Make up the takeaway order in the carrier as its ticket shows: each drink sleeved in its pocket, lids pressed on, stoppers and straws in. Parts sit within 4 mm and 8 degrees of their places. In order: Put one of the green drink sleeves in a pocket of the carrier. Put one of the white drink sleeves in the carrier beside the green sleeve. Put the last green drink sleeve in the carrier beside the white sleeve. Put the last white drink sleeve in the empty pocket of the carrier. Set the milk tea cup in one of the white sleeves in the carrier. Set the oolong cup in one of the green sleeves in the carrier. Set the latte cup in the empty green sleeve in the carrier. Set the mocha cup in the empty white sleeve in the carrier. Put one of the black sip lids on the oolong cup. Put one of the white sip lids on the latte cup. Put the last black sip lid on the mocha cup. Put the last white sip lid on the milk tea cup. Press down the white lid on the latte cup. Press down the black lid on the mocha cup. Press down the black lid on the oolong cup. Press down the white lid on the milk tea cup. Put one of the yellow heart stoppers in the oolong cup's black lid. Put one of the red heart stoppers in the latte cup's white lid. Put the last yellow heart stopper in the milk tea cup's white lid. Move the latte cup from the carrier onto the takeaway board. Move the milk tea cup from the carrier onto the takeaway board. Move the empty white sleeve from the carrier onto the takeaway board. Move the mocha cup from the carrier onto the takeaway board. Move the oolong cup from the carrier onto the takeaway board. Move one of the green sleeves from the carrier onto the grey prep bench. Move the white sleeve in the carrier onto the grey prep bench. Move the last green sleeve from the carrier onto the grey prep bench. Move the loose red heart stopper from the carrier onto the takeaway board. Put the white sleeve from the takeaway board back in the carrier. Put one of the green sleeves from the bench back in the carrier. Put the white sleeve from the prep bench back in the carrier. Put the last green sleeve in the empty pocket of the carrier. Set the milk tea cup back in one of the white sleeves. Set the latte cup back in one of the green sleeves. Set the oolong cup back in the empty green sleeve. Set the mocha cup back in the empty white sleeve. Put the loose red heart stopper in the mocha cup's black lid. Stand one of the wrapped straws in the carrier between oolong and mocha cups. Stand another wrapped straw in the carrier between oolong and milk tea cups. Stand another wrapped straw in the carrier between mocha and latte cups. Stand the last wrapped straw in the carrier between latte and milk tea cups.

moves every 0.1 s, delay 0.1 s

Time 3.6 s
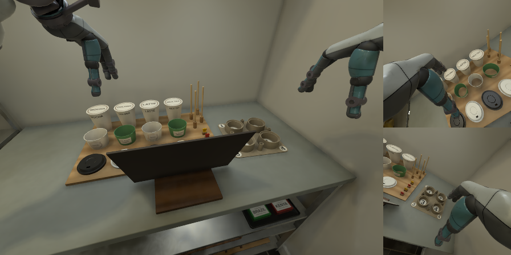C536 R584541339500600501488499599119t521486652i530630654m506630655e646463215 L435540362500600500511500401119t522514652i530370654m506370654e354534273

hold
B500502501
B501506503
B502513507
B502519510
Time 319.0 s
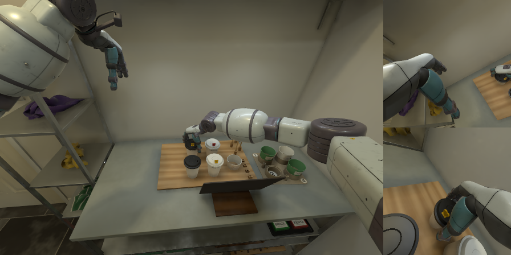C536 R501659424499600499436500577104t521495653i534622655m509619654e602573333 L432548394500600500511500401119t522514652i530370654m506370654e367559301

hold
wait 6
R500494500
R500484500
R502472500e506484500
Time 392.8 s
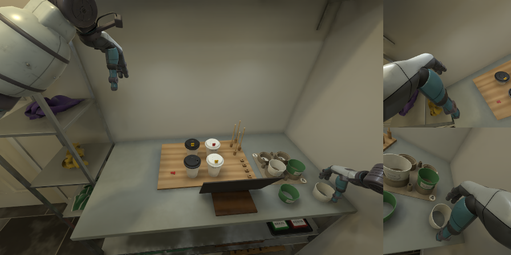C536 R668667358500600500531500595104t521495653i534619655m509620654e673549238 L431549395500600500511500401119t522514652i530370654m506370654e367559301

R500525502t500505500i500496500m500494500
R500524501t500508500i500492500m500491500
R500516500501499500500t500510500i500490500m500490500
Rt500510500i500496500m500495500
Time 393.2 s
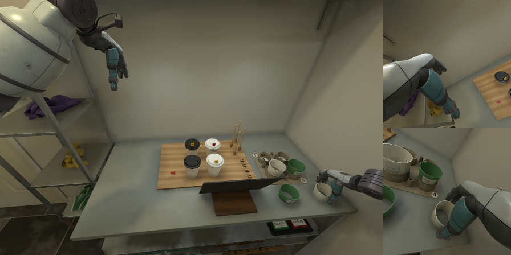C536 R668676358501600500530500595091t521502653i534613655m509613654e672551242 L431549394500600500511500401119t522514652i530370654m506370654e367559301

R500501499500500500500t500503500i500496500m500495500
Rt500503500i500497500
Rt500501500i499499500m500498500
Rt500505500i499498500m500497500
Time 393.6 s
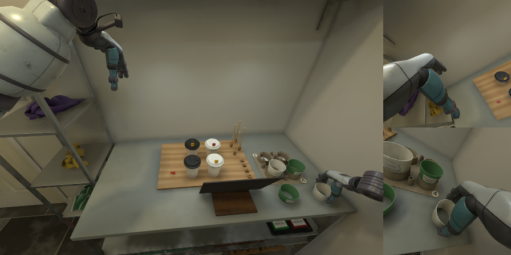C536 R668677359501600501530499595079t521508654i534608655m509607654e672552244 L431549395500600500511500401119t522514652i530370654m506370654e367559301

Rt500501500i500499500m500499500
hold
R500499500t500504500i500498500m500498500
R500492500t500508500i500496500m500496500
R500484501
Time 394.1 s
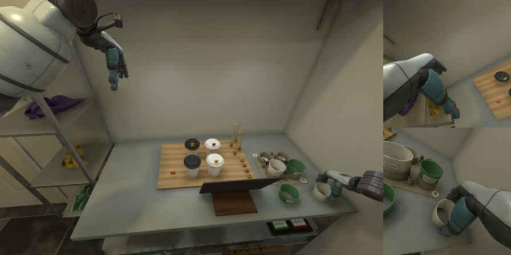C536 R668677359501600500530499595077t521510653i534607655m509606654e672552243 L431549395500600500511500401119t522514652i530370654m506370654e367559301

R499472503t500508500i500495500m500495500
R498464506500501500500t500505500i500497500
R495458514500503500500t501503500m500497500
R492459522500504500500t501502500i500499500m500498500
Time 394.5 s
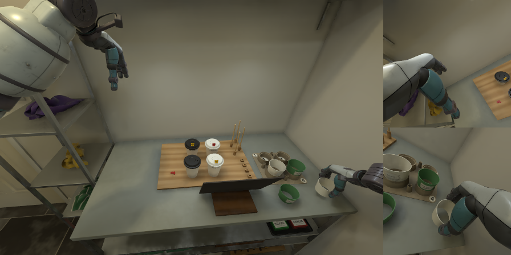C536 R667666360501600501531499595073t521511654i534605655m509604655e673549239 L431549395500600500511500401119t522514652i530370654m506370654e367559301

R487466533500506500500m500499500
R485474541500507500500t500501500
R484483546499508500500i499500500
R483491548499509500500t499500500m501500500
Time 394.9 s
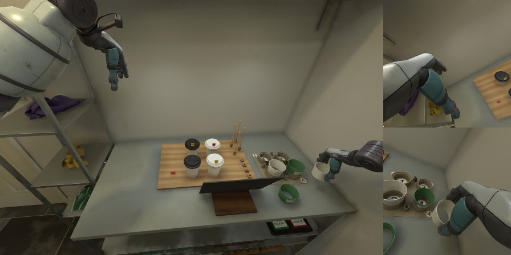C536 R663650373501600501539499592074t522511654i534605655m509604655e672550244 L431549395500600500511500401119t522514652i530370654m506370654e367559302

R483497549500509499500
R483500548501509499500i501500500
R482503548501509499500
R483507548500508499500e480511551
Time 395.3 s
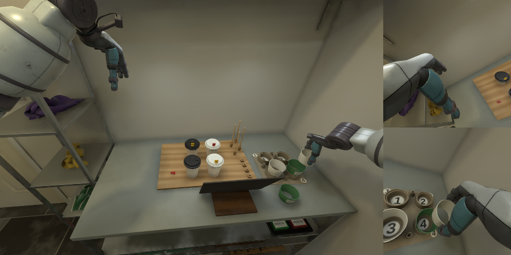C536 R655648394500600500551500586074t521510653i533605655m509605655e667555264 L431549394499600500511500401119t522514652i530370654m506370654e367559301

R483513547500508499500t501500500e477511551
R485518544501508499500e475513547
R488522534501506499500
R493526520501504499500
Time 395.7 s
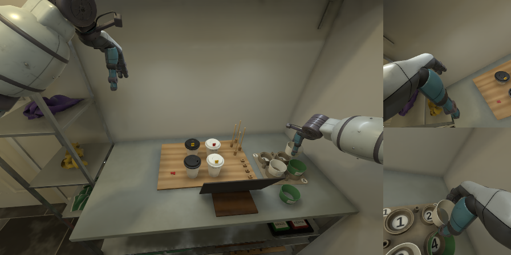C536 R648652413500600500561500579075t522510653i534605655m510605655e657560284 L432548393500600500511500401119t522514652i530370654m506370654e367559301

R498525507
R500517502
R500509500
hold
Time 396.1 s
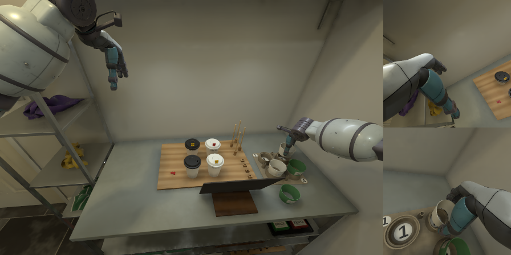C536 R646662419501600500564500577075t522510654i534605655m510605655e652565292 L432548394500600500511500401119t522514652i530370654m506370654e367559301

hold
hold
hold
hold
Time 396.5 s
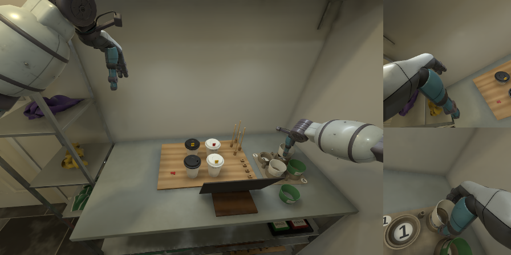C536 R646663419501600500564499577075t522510653i534605655m510605655e652565293 L432548394500600500511500401119t522514652i530370654m506370654e367559301

R501504499
R501507499499500500500
R500509500
R500508500
R500507500
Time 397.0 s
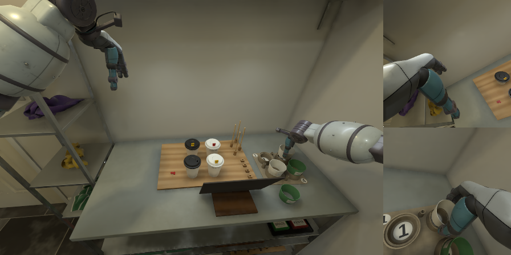C536 R646665419501600500564500577075t522510653i534605655m510605655e651566293 L432548394500600500511500401119t522514652i530370654m506370654e367559301

R500506500
hold
hold
hold
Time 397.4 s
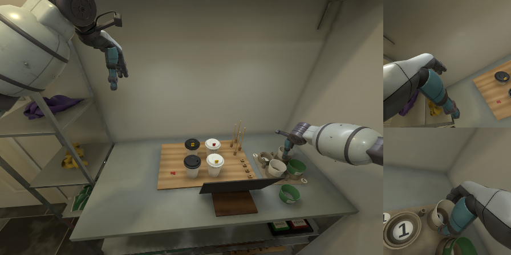C536 R646668419501600499564500577075t522510653i534605655m510605655e651567294 L432548394500600500511500401119t522514652i530370654m506370654e367559301

hold
R500501500
R500502500
Rt500499500
Ri500501500m500501500
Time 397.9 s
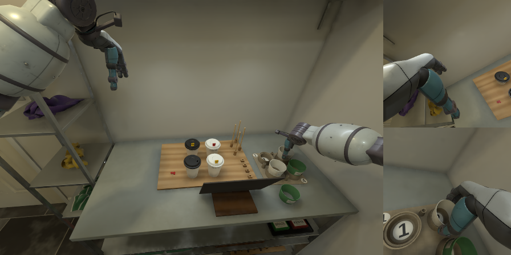C536 R646668419501600499564500577075t522510653i534605655m510605655e650567294 L432548394500600500511500401119t522514652i530370654m506370654e367559301

Rt500498500i500502500m500502500
hold
Rt500496500i500504500m500504500
R500498500t500493500i500507500m500508500
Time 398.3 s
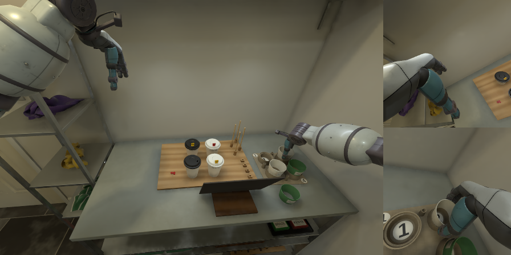C536 R646668419501600500564500577079t522508653i534607655m510606655e650567294 L432548394500600500511500401119t522514652i530370654m506370654e367559301

R500490500t500490500i500510500m500511500
R500480499t500491500i500510500m500511500
R499474497500499500500e508487492
R498474493500496500500e510486489
